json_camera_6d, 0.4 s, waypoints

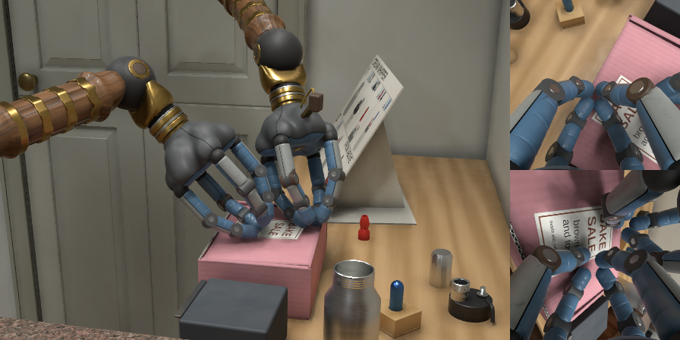R 3 73 1051, 69 73 4, 29 -23 -93, 17, tips 0 -22 182, 14 0 179, 0 15 179, -20 -1 181. L 89 69 1074, 18 94 -28, -50 -16 -85, 10, tips 0 15 179, 15 0 179, 0 -15 179, -16 -4 179. Base. Camera 494, 0 -95 -30
{"right": {"position": [0.003, 0.073, 1.051], "rotation": [0.666, -0.646, 0.373, 0.294, -0.232, -0.927], "gripper": 0.017, "thumb": [0.000, -0.022, 0.182], "index": [0.014, 0.000, 0.179], "middle": [0.000, 0.015, 0.179], "ring": [-0.020, -0.001, 0.181]}, "left": {"position": [0.089, 0.069, 1.074], "rotation": [0.849, -0.290, -0.441, -0.498, -0.162, -0.852], "gripper": 0.010, "thumb": [0.000, 0.015, 0.179], "index": [0.015, 0.000, 0.179], "middle": [0.000, -0.015, 0.179], "ring": [-0.016, -0.004, 0.179]}, "base": [0.000, 0.000, 0.000]}

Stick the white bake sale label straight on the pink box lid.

{"right": {"position": [0.003, 0.062, 1.048], "rotation": [0.666, -0.645, 0.376, 0.296, -0.234, -0.926], "gripper": 0.013, "thumb": [0.000, -0.016, 0.179], "index": [0.014, 0.000, 0.179], "middle": [0.000, 0.015, 0.179], "ring": [-0.015, 0.000, 0.179]}, "left": {"position": [0.090, 0.069, 1.075], "rotation": [0.849, -0.290, -0.443, -0.499, -0.159, -0.852], "gripper": 0.010, "thumb": [0.000, 0.015, 0.179], "index": [0.015, 0.000, 0.179], "middle": [0.000, -0.015, 0.179], "ring": [-0.015, -0.006, 0.179]}, "base": [0.000, 0.000, 0.000]}
